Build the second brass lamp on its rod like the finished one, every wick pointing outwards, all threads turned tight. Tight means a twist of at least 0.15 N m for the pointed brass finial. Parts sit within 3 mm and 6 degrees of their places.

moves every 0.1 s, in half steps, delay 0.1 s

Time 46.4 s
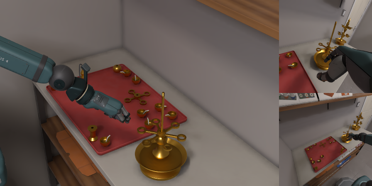C533 R482696509525588539587497452028t515517624i515576625m507543574e362617497

R427556562485468511500
R429558563485466511500
R432556559487468509500
R450552545492476506500
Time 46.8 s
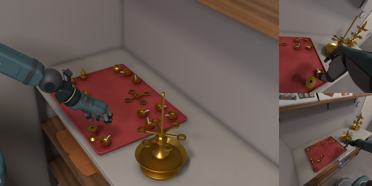C533 R466708521510594533597499474028t515517624i515576625m507543574e356618496

R470546530495486503500
R488528516
hold
hold
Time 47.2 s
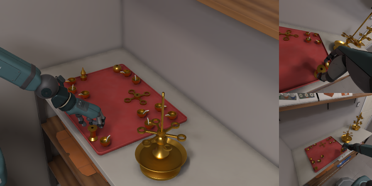C533 R460716526506595530599500483028t515517624i515576625m507543574e357618496

R500500502
R500500502500500500500
hold
R500508500
R500522500
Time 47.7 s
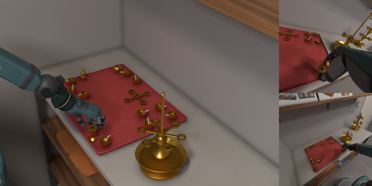C533 R460716526506595531599500483028t515517624i515576625m507543574e357618496

R500532500
R500534500
R500528500
R500518500
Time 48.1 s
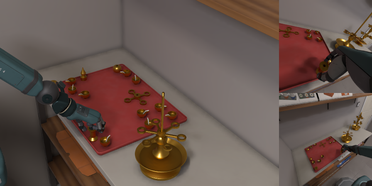C533 R460722526505595531599500483028t515517624i515576625m507543574e361617497

R500510500
hold
hold
Rt500505500i500495500
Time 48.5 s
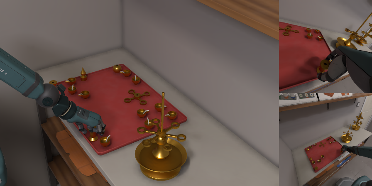C533 R460724526506595531599500483028t515517624i515576625m507543574e364617497

hold
Rt500505500i500495500
Rt500504500i500495500
Rt500503500i500495500
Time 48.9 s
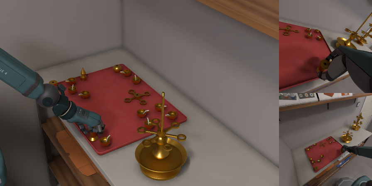C533 R460724526506595531599500483020t515522624i515571625m507543574e364617497

Rt500503500i500495500
Rt500503500i500495500
Rt500503500i500495500
Rt500503500i500495500
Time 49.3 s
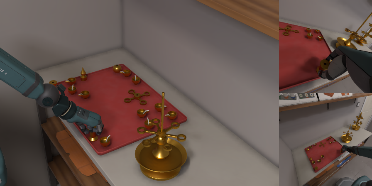C533 R460724526506595531599500483014t515525624i515565626m507543574e364617497

Rt500504500i500495500
Rt500504500i500494500
Rt500504500i500499500
Rt500502500i501496499
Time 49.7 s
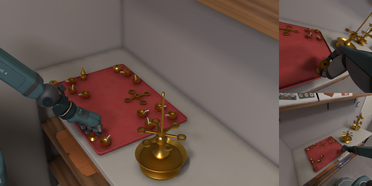C533 R460724526506595531599500483009t515528624i515561626m507543574e364617497

Rt501508498i502491497m500500498
Rt501513496i503485495m500500497
Rt501515495i502484494m500500497
R500498500t501516495i502484494m500500497
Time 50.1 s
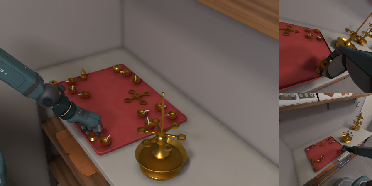C533 R460724526506595531599500483006t515530624i517559626m507543572e364617497

R500494500m500500497
R500486498m500500497
R505466497m500500497
R512444493500502500500
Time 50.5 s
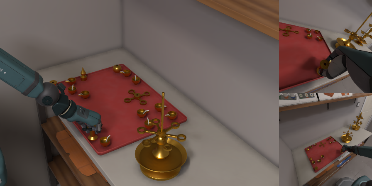C533 R460722526505595530599500483006t515530624i516559625m507543569e363617497

R531424483500506500500m500500497
R548412471500510500500
R560412465500512500500m500500497
R565416462500512500500
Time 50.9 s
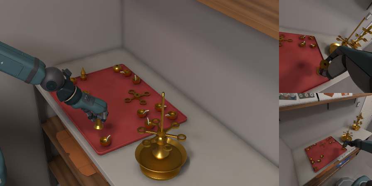C533 R468706522507595530597500478006t515530624i516559625m507544566e357618496

R568418459500512500500
R566418458500512500500m500501498
R566416458500510500500
R566416458500510500500
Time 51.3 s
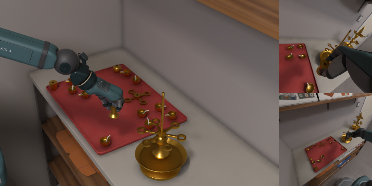C533 R482688514509595530595500469007t515530624i516559625m507544564e363617497

R565418460500510498500
R565418460500508498500
R565418460500508500500
R568418459500508500500
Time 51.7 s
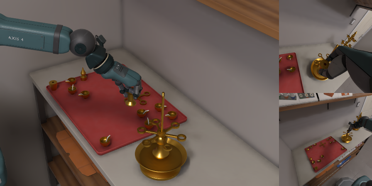C533 R497670505511595529593500463007t515530624i516559625m507545563e373618497

R568418459500508498500
R567420461500508498500
R562432464500506498500
R555452468499504498500
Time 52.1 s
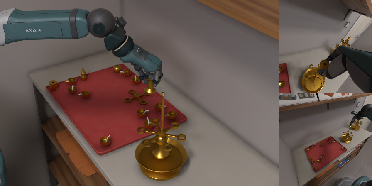C533 R511653497512595528590501457007t515530624i516559625m507545563e388621496

R536484478499504498500
R520510486
R507512496
R502504499
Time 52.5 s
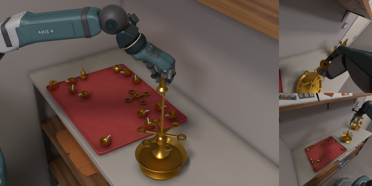C533 R518651493514595528590500455007t515530624i516559625m507545563e398625495

hold
hold
R500502500502502499500
R500508500503504497500
R500510500
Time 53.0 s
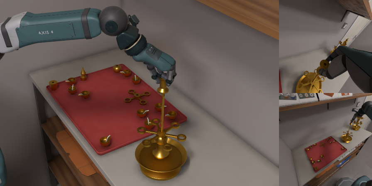C533 R518652493514595528589500455007t515530624i516559625m507545563e398625495

R500510500
R500512500
R500518500
R498538500
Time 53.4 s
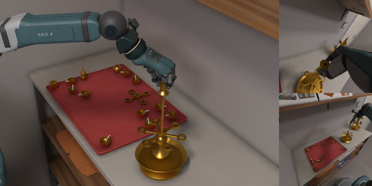C533 R519654493516595529589499454007t515530624i516559625m507545563e396624495

R500560500
R500578500
R500588500
R500594500
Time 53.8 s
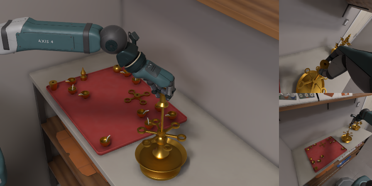C533 R519666493516595529589499454007t515530624i516559625m507545563e395623495

R498592500
R498576500t503516496
R498554500t502512497i502489497
R498526500t501504499i501496499
